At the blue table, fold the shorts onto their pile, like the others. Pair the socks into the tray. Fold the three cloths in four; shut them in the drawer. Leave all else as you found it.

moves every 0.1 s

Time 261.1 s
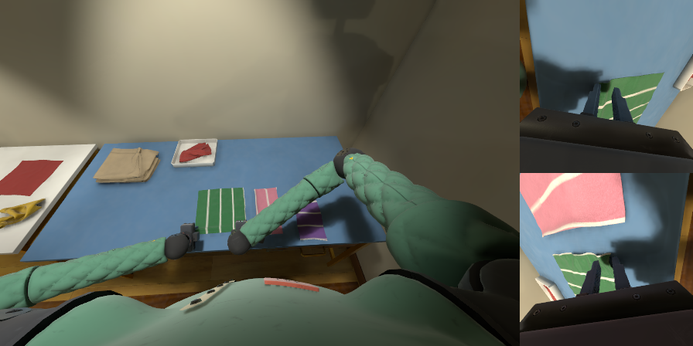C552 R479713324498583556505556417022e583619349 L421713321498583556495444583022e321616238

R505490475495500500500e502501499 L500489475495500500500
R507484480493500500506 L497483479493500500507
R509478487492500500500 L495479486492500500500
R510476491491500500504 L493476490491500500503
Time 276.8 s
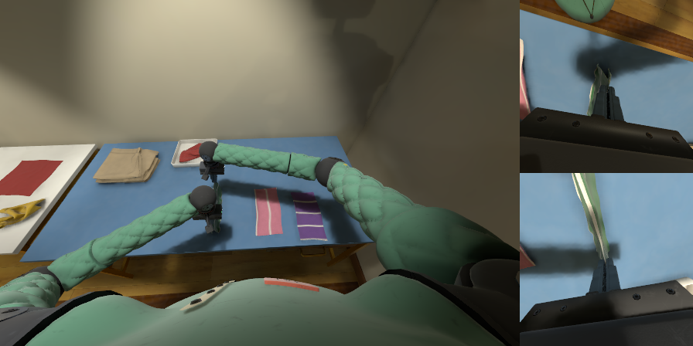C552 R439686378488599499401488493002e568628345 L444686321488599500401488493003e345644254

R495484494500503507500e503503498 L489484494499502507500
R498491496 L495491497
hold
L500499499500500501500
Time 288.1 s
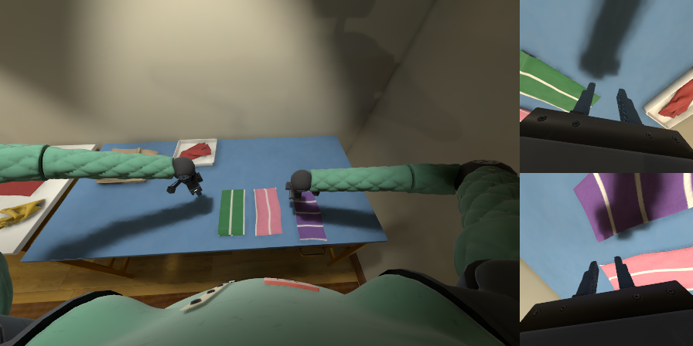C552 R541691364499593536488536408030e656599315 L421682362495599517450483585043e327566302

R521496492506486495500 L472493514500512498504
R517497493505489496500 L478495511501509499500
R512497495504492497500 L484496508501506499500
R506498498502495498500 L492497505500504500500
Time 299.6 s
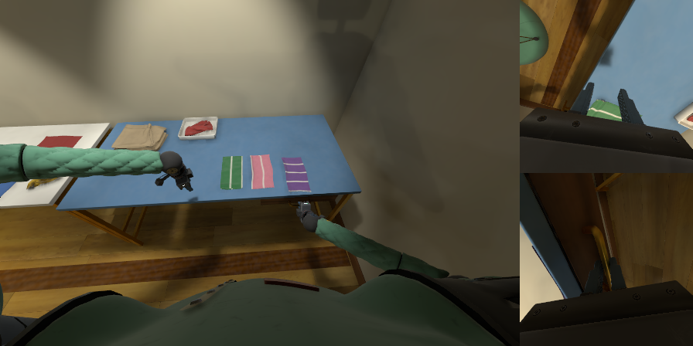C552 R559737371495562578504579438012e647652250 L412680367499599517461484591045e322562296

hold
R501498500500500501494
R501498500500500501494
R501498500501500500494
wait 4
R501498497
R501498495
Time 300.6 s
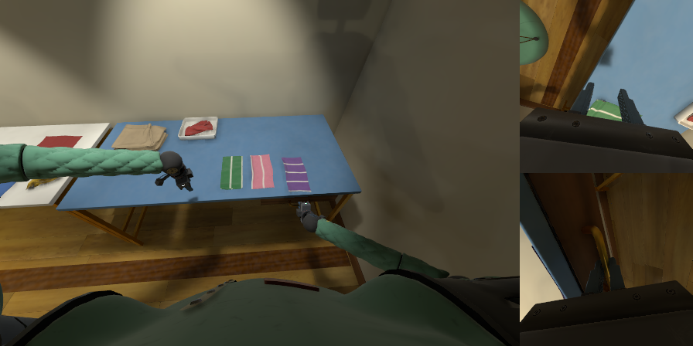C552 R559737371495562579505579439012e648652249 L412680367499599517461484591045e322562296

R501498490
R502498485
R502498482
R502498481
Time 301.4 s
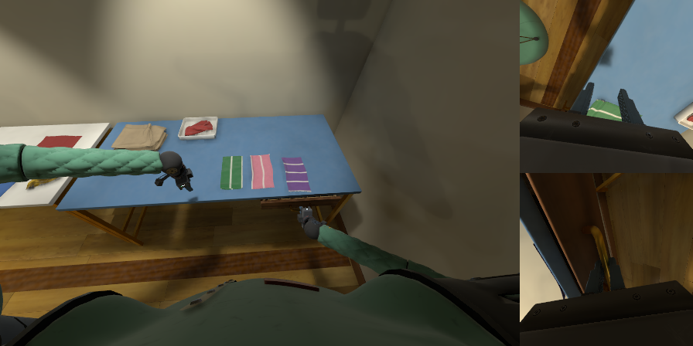C552 R560737363495561579505579439012e650651244 L412680367499599517461484591045e322562295

hold
hold
hold
R502499489
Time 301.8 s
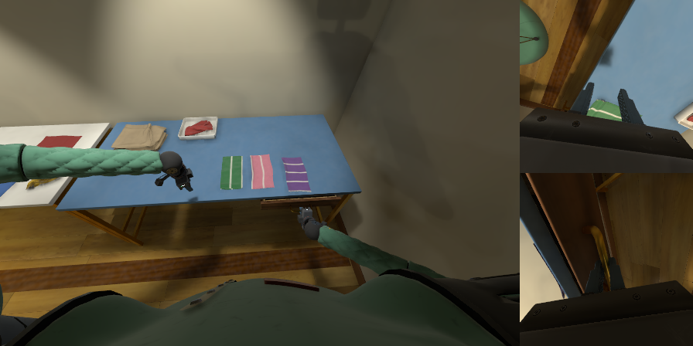C552 R560737362495561579505579439012e650651244 L412680367499599517461484591045e322562295

R502498483
R502499476
R503499471
R503499468
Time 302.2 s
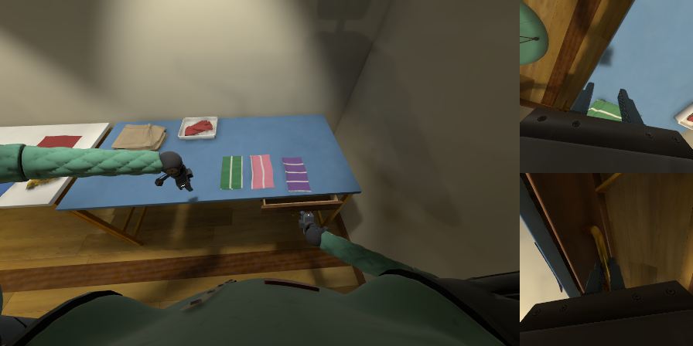C552 R561737354495561579505579439012e652650239 L412680367499599517461484591045e322562295

R503499468
R503499468
R503499469
R503499469
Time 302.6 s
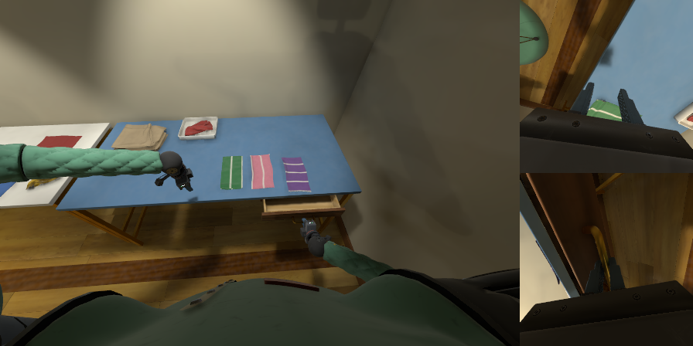C552 R561737343495561579504580440012e654648232 L412680367499599517461484591045e322562295

R503499469
R503499469e507492490
R503499469
R503499469
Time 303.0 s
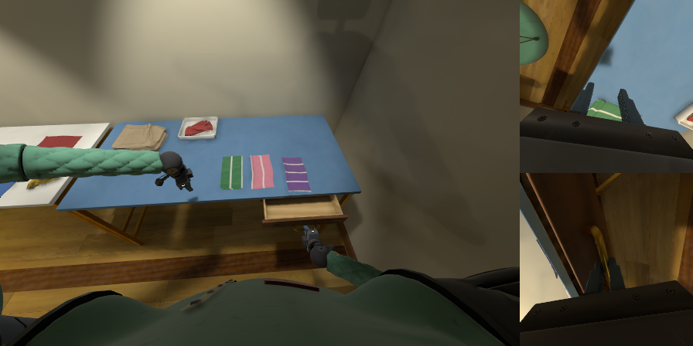C552 R562737333495560579504580440012e656645226 L412680367499599517461484591045e322562296

R503499470
R502499474
R502499479
R502499486
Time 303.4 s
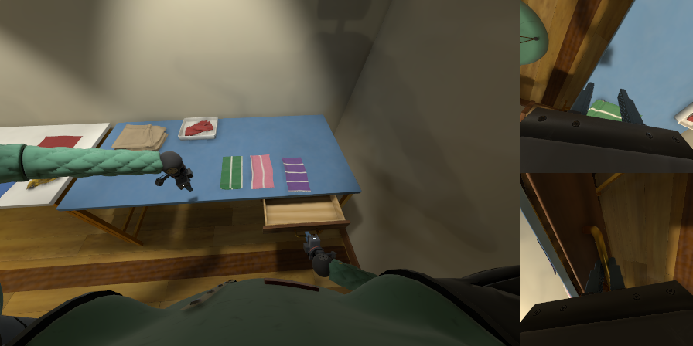C552 R562737326495561579505580440012e657643221 L412680367499599517461484591045e322563296

hold
R501499493
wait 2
R501499490
R502499486
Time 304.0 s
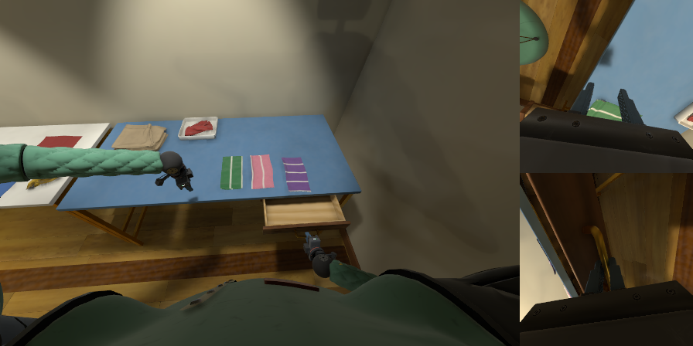C552 R562737325495561579505579439012e658643221 L412680367499599517461484591045e322563296

R502499482
R502499479
R502499478
R502499479
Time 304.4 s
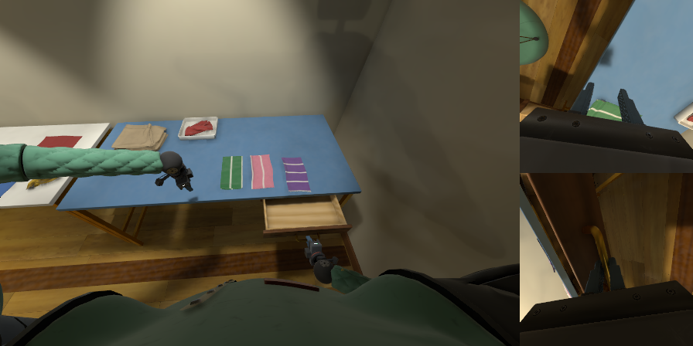C552 R563737319495561579505580440012e658641217 L412680367499599517461484591045e322563296

R502499481
R502499484
hold
R501499492
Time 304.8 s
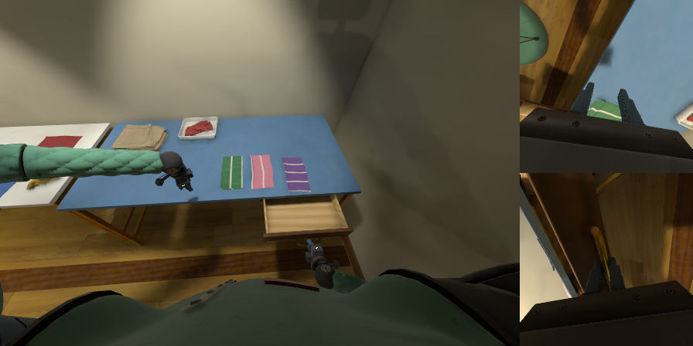C552 R563737316495561579505580440012e659640215 L412680367499599517461484591045e322563296

hold
hold
R501499491
R502499488
R502499484
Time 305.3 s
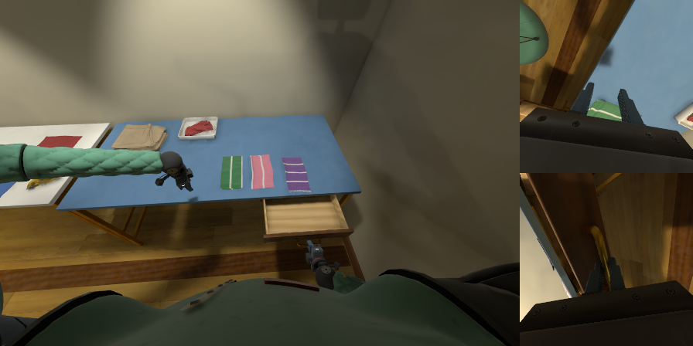C552 R563737314495561579505579439012e659640214 L412680367499599517461484591045e322563296

R502499483
R502499482
R502499482e504495499
R502499484e504496500
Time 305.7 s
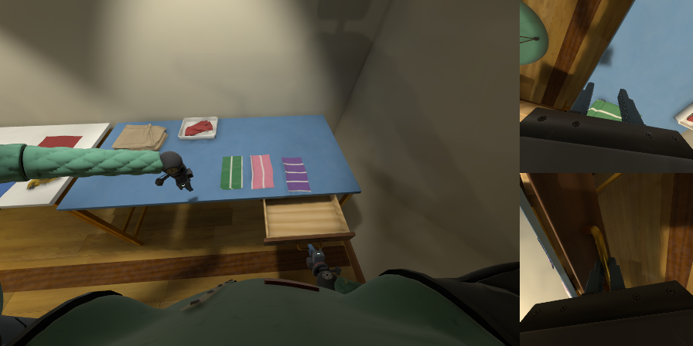C552 R564737309495561579505580440012e660639213 L412680367499599517461484591045e322563296

R501499487e502497498
hold
R501499492
hold
hold
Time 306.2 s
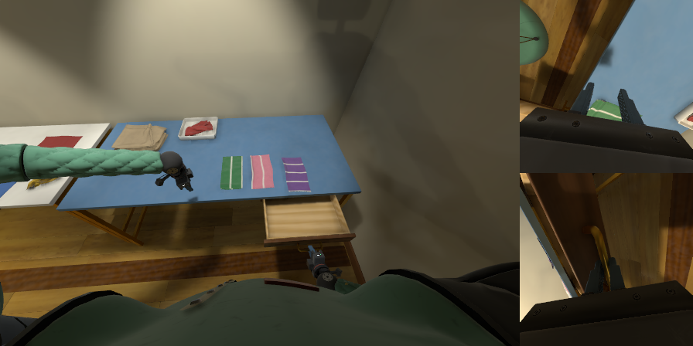C552 R564737308495561579505579439012e660638212 L412681367499599517461484591045e322563296

R502499487
R502499481
R502499478
R502499479
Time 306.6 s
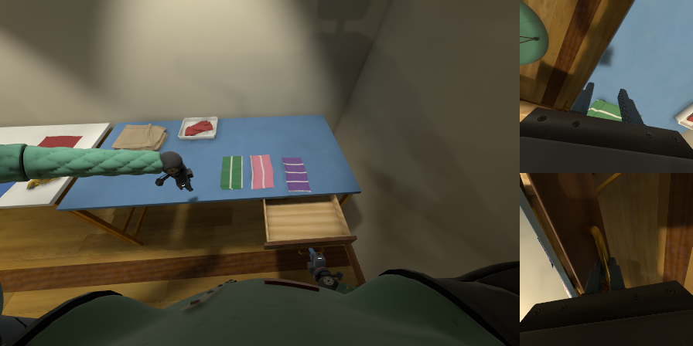C552 R564737304495561579505580440012e661637210 L412681367499599517461484591045e322563296

R502499483
hold
R501499494
hold
R501499494499500501510
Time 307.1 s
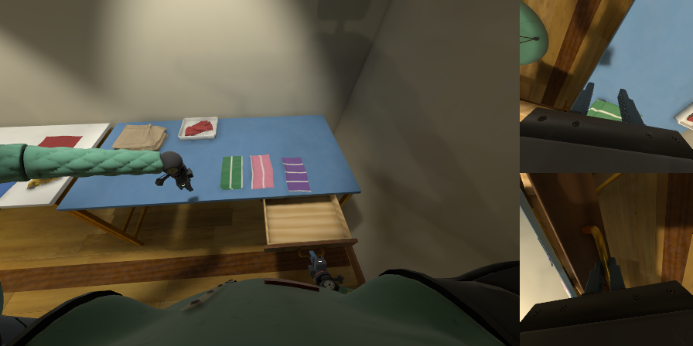C552 R564737302495561579505579439012e661636209 L412681368499599517461484591045e323563296

R501499495499500501503
R501499497499501500518
R500499501
R500500502
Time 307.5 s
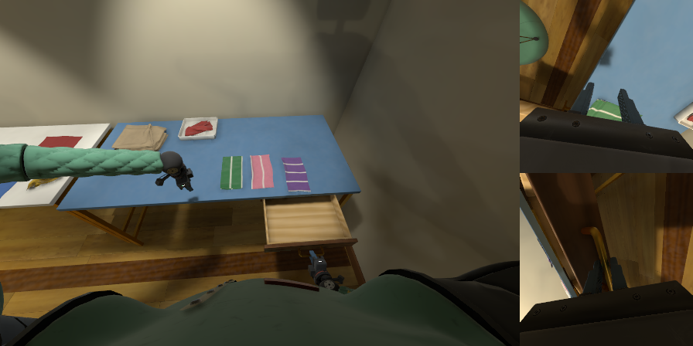C552 R564738302495561579504579439027e661636209 L412680368499598517461484591045e322563297

R500499502
hold
hold
hold
hold
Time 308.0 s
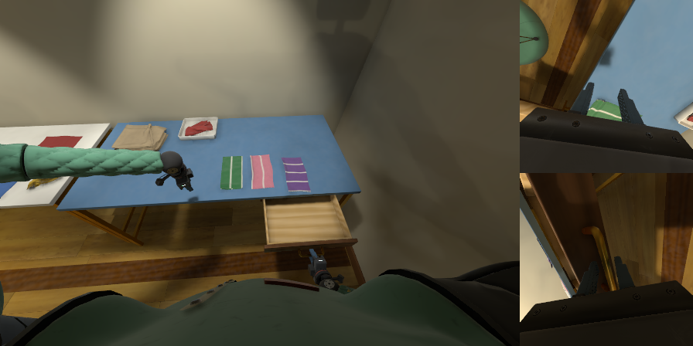C552 R564737302495562579504579439030e661636209 L412681368499599517461484591045e322563297

hold
R500494493
R500489487
R500481484498500500500
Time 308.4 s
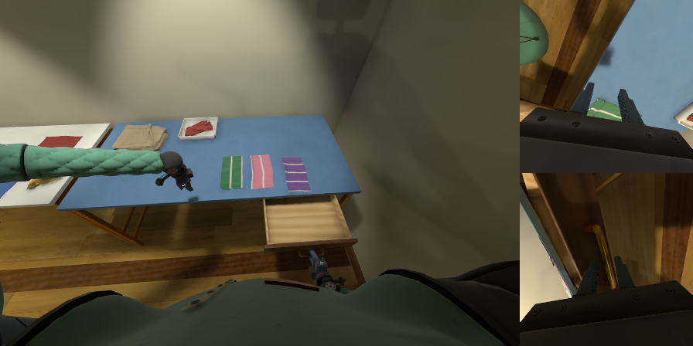C552 R564735299495562578504579438030e662635208 L412681368499599517461484591045e322563297

R498473485495500500500
R495469491492500500500
R492468497489500499500e514489520
R491468503488500499500
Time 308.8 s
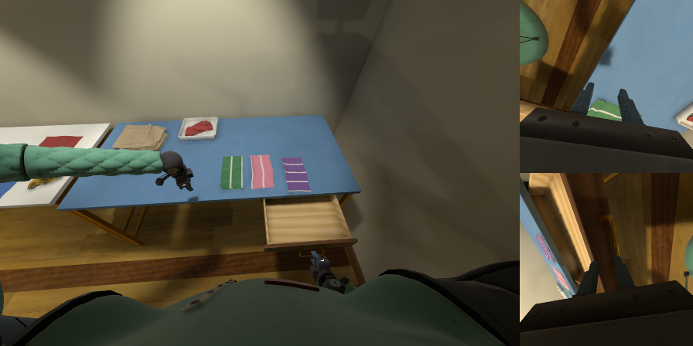C552 R562723296496570571504571430030e668629212 L412680368499599517461484591045e322563297

R492469506489500499503
R493472512489499500500
R495477519489499500506
R496481525491500499500
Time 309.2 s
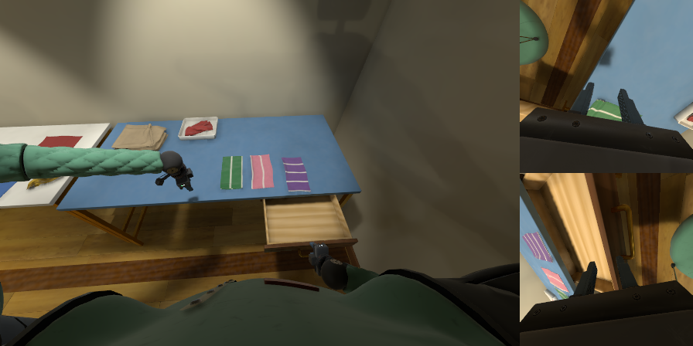C552 R559710303496582557506557418036e671626222 L412680368499599517461484591045e322563297

R497484529491500499503
R498485530491500500500
R499486530492500500504
R498485530492500499500
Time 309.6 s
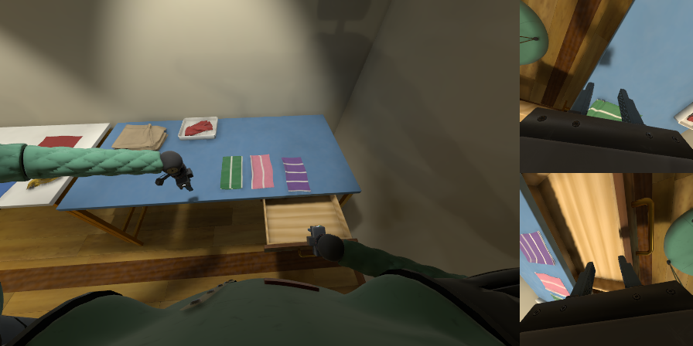C552 R558704315497589546506546411043e670628234 L412680368499599517461484591045e322563296

R498486529492500499500
R498488523493500500500
R499491516495500500500
R500495508
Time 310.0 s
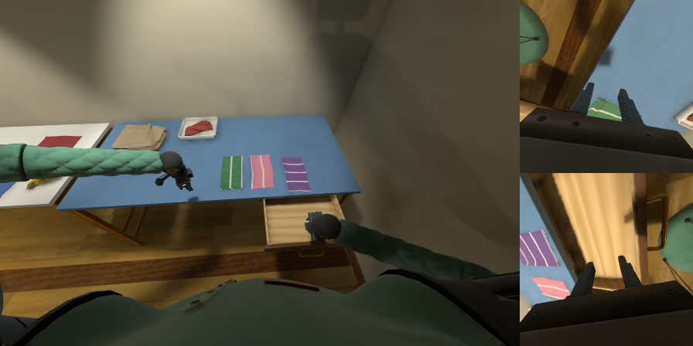C552 R557700324497593537506538408043e668631243 L412680367499599517461484591045e322562296

hold
R501499499
hold
R501499500 L502499499
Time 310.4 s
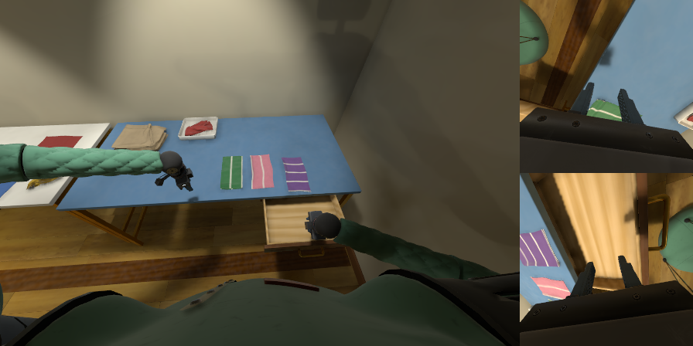C552 R557700325497593537506538408043e668631244 L412680367499598517461484591045e322562296

R502499506499500500500 L510500503500501500500
R503498514498500501500 L521501507499502499500
R505498523498500502500 L533502511499503499500
R507498529497500502500 L543502515499504498500e528507538
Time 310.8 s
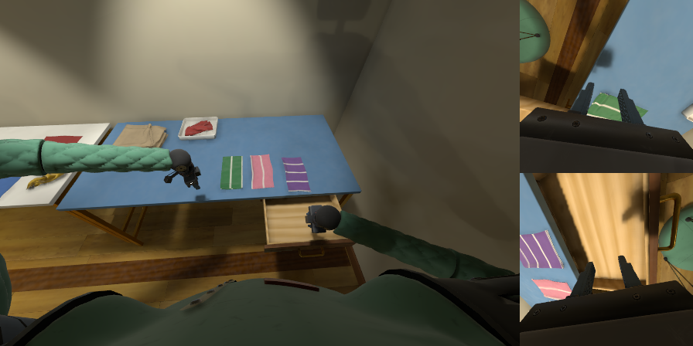C552 R558700331496593535506536407043e668631248 L420681371500599516463485592045e327564303

R507497532496499502500 L548503516498505498500e532507541
R506496531496499502500 L548503515498505498500e533508539
R506496530497499502500 L547503514499504498500e534508537
R506497530497500503500 L546502514499504498500
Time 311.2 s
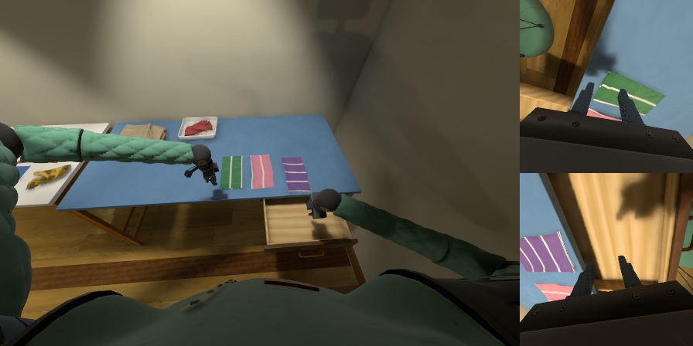C552 R561699346492595529506530405043e666630255 L443683378505599513470489595045e340567318

R506496531497500503500 L547502515499505498500
R506496530497499502500 L546503515498505498500
R506496531497499502500 L547502516498504498500e539509531
R506497532497499502500 L546503516499504497500e540509529
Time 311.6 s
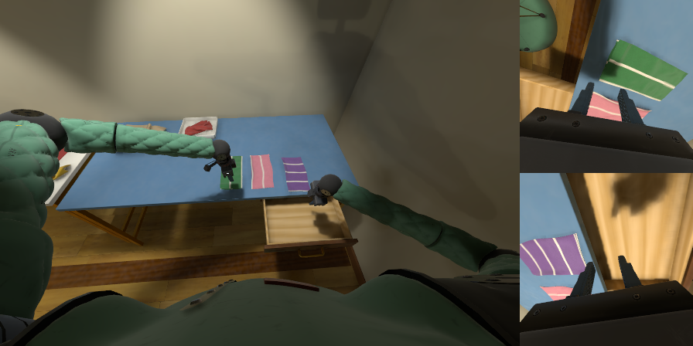C552 R564698360489596524506525403043e665630262 L463685385508599510476493597045e355571331

R506497532497499502500 L546503516499505497500e541511527
R505496530496500502500 L545503515499505498500e540513524
R505495530496500502500 L546502514499504498500e542513523
R505495531497499502500 L546503514499504498500e544513522
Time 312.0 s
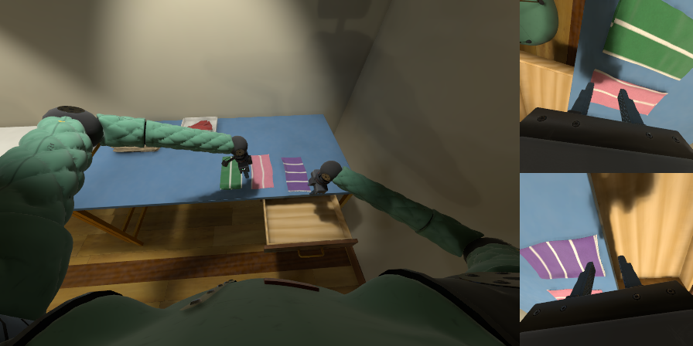C552 R566697373485597519506520402043e661631270 L483687392512599507482495598045e371575341

R506496531497499502500 L546503515499505498500e545515520
R506497531497500502500 L546502516499505498500e545515518
R504498531497500502500 L546502516498504498500e546515516
R503499531496500501500 L545503515498504498500e546515514
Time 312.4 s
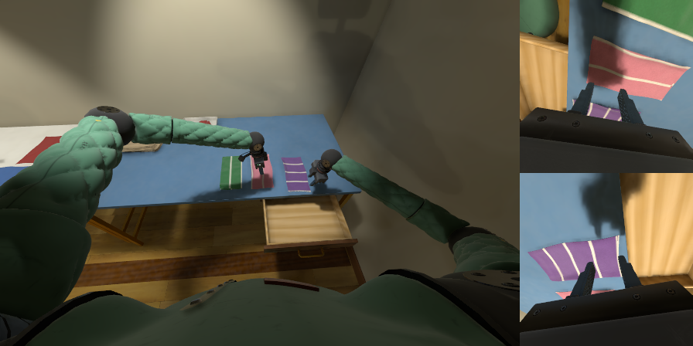C552 R569697387482598513506515401043e656632278 L503689399515599503489499599045e388579349

R502501531496500500500 L546504515499504497500e547516512
R500504530496501500500 L544507515500504498500e549518510
R499506530495502500500 L543512514500503499500e552521508
R498507531495502500500 L543516514500503499500e555523506
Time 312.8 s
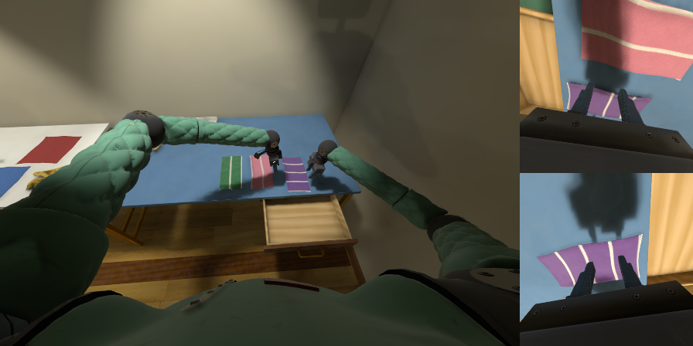C552 R569700401482598506504507400043e648635289 L523694406517599500494501600045e407585353

R498508530495501499500 L541518514e555524503
R497509529496501499500 L540520513501502500500e556525500
R496515522497502500500 L537524512e556528496
R496521515498501500500 L531527509501501500500e553529493
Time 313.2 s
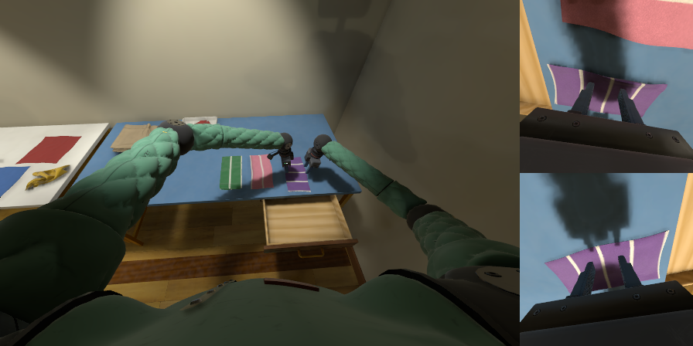C552 R568706411482598500503500400043e638637299 L540704411517599500497501600045e428594353

R495521507 L520527505e542527491
R496515502500500499500 L508523501e529523491
R497507499 L501512499e518515493
L499502498
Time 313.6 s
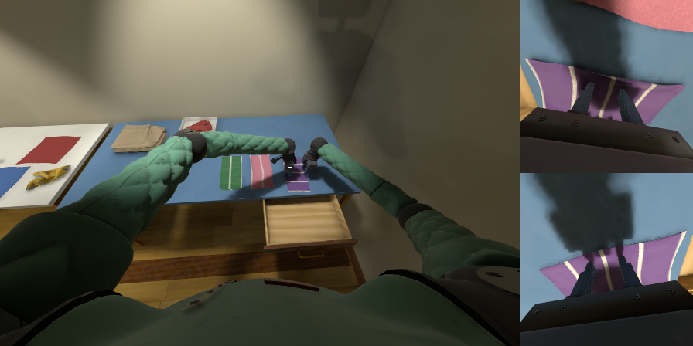C552 R566713413483598499503500400043e633640301 L544713412517599500498500600045e438601351

R500499498
hold
hold
hold
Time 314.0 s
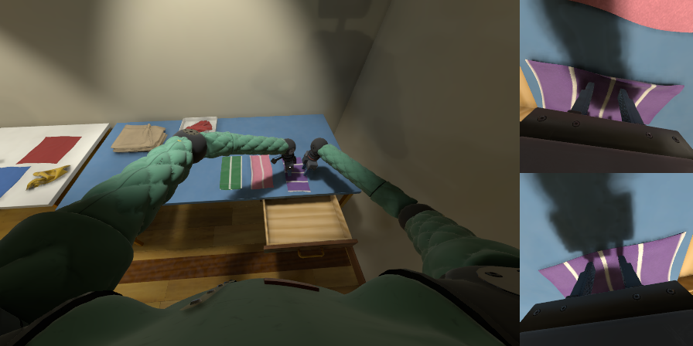C552 R567713413483598499503500400043e633640301 L544713412517599500498500600045e438601351

L499498500
R498497499 L498498500
hold
hold
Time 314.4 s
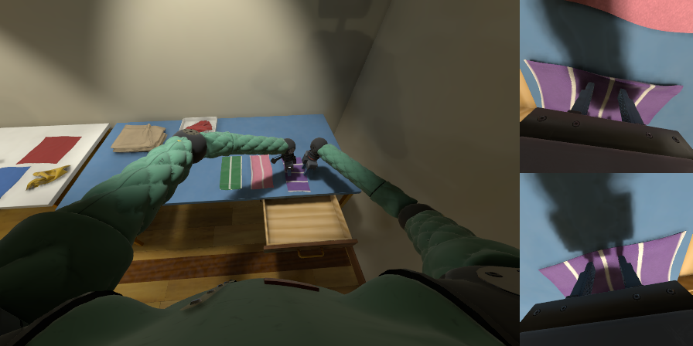C552 R566713413483598499503500400043e633640301 L543713413517599500498500600045e438601351

hold
R499500499 L499500499
R499501500 L499501499
R499503500 L499503499
R500504500 L499504499
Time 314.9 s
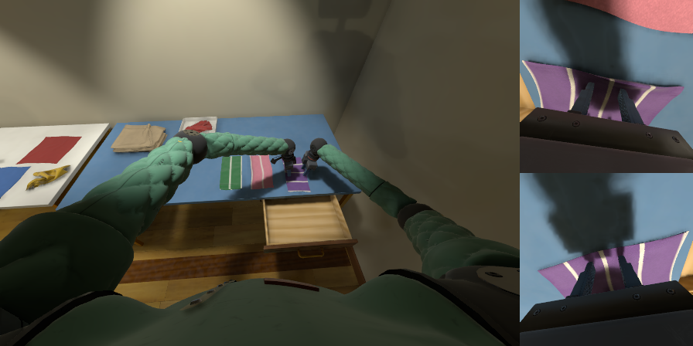C552 R566714413483598499503500400043e632640301 L543714413517599501497500600045e438602350

R500505499 L499505499
R499504500 L499505500
R499503500 L499504500
R499502499 L499501499
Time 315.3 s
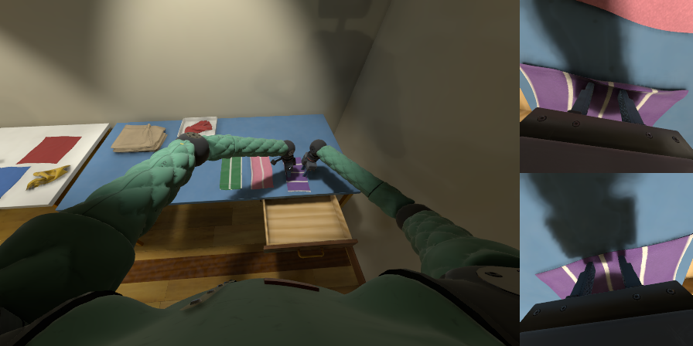C552 R566716414483598499503500400043e632641302 L543716413517599500498500600045e439604350

L499502499
hold
hold
R499501499500500500495 L499501499500500500494
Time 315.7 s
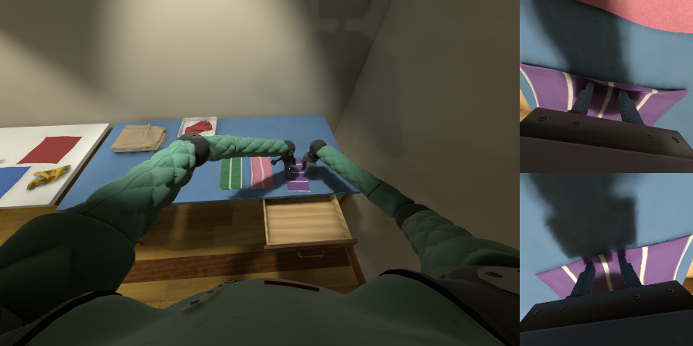C552 R566716414483598500503500400043e631641302 L544716414517599500497500600045e440604350

hold
L499501499500500500494
hold
L499501498500500500497
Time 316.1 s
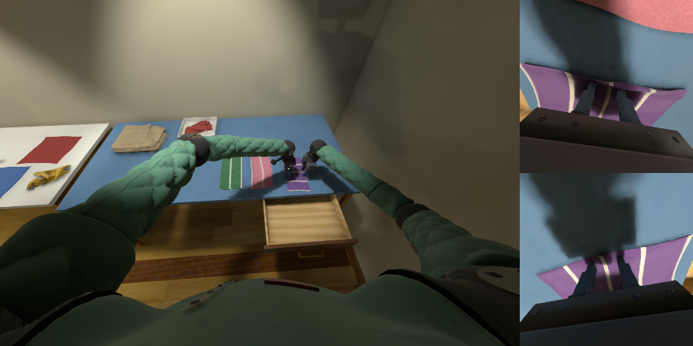C552 R566716414483598500503500400038e631641302 L544716414517599500497500600039e440604350

hold
R499501499500500500494 L499501498500500500496
hold
hold
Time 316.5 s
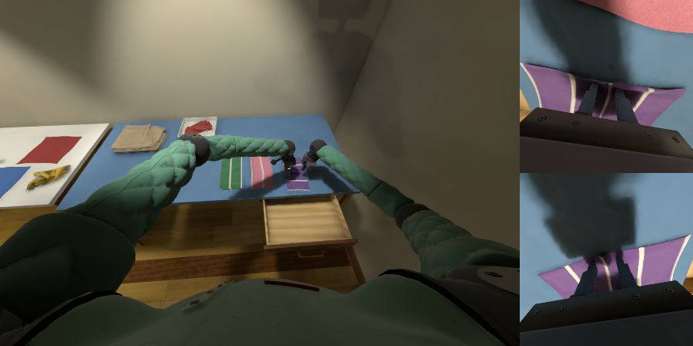C552 R566716415483598499502500400032e631641302 L544716414517599500497500600032e440604350

R499501498500500500497
hold
hold
R499501498500500500496 L499501499500501499493
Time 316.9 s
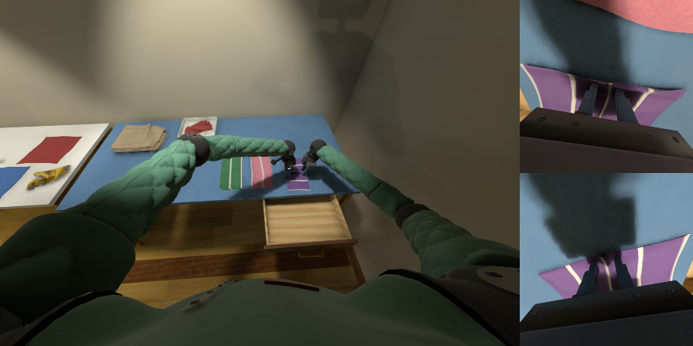C552 R566716414482598499502500400029e631641302 L544716414517599500497500600032e440604350

hold
L499501498500500500500
hold
R499501498500500500493 L499502498500500500494
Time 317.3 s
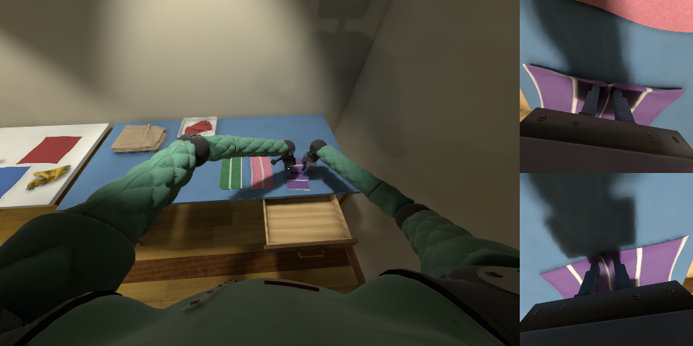C552 R566716414482598499502500400025e631641302 L544716414517599500498500600025e440604350

hold
L499501498500500500497
hold
R499501499500500500494 L499502498500500500496
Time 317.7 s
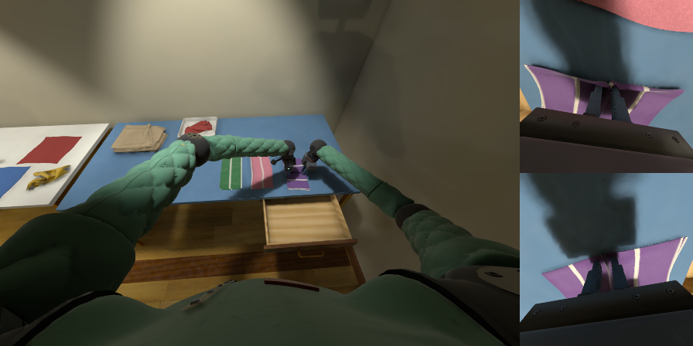C552 R566716414482598500502500400019e631641302 L544716414517599500498500600017e440604350

hold
L498501498500500500497
hold
R499501498500500500495 L499502499500500500497
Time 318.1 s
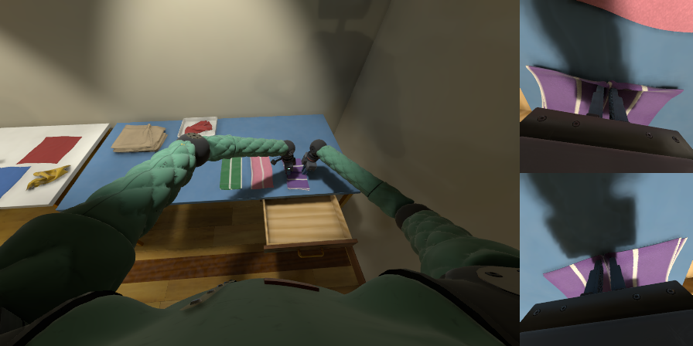C552 R566716415482598499502500400013e631641302 L544716414517599500498500600011e440604350

hold
hold
hold
R499501499500500500495 L498501499500500500495
hold
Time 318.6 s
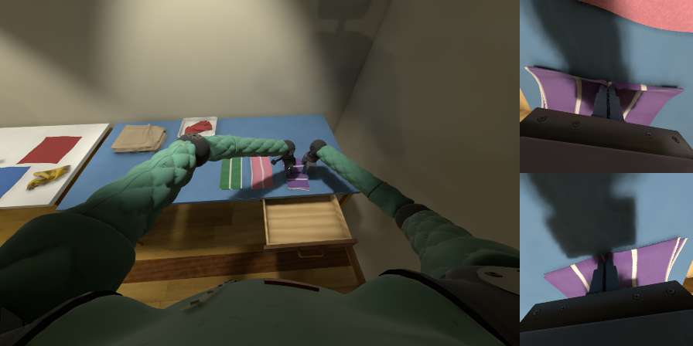C552 R566716414482598500502500400002e631641302 L544716414517599500498500600003e440604350

hold
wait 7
R499499498 L498499498
R499496498 L498496498
R499491499 L499491498
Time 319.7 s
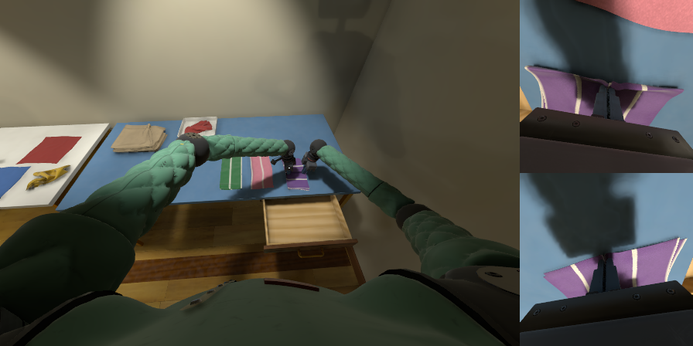C552 R566716414482598499502500400002e632641301 L543716413517599500498500600002e440604350

R499486499 L499486499e505496501
R499484498 L499484499e505495502
R500486498 L499486498e505497500
R500488499 L499488498
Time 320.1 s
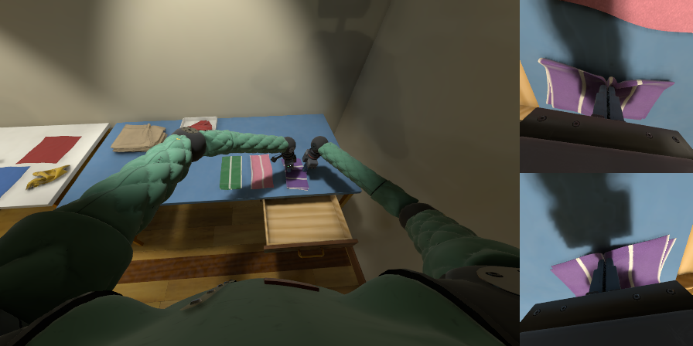C552 R566710414482598500502500400002e633639301 L543710413517599500498500600002e437600351

R499491499 L499491499
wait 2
L499498499
R500498499
hold
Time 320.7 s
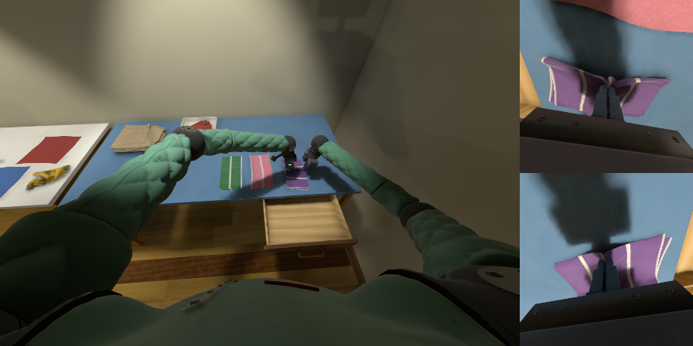C552 R566709414482598499502500400002e634639301 L543709413517599500498500600002e437598351

hold
L499498498
R499498498
hold
hold
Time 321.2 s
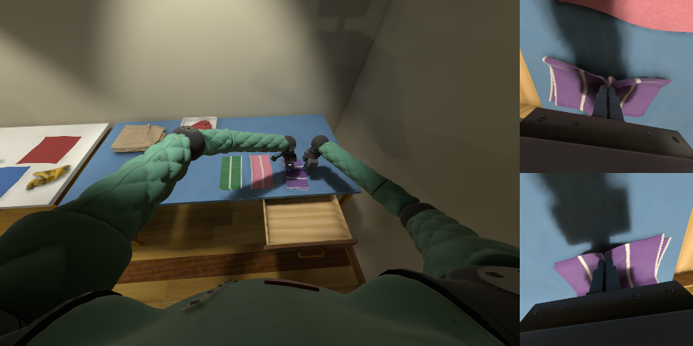C552 R566709413482598499502500400002e634639301 L543709413517599500498500600002e437599352

L499498498
hold
R499500499 L499500499
R499502499 L499502499
R499505499 L499505498
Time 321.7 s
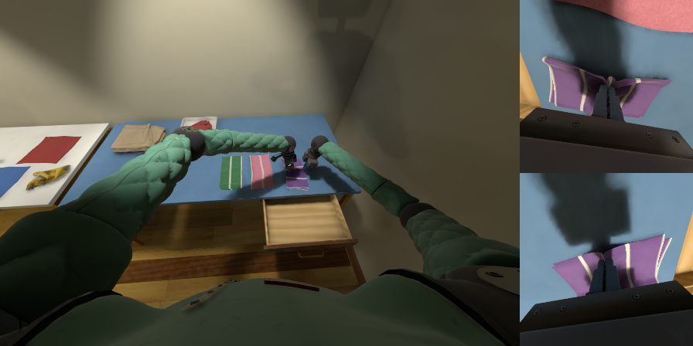C552 R566709413482598499502500400002e634639301 L543709413517599500498500600002e437599351

R499508499 L499508498
R499510499 L499510499
R500510499 L499510500
R500510499 L499510499
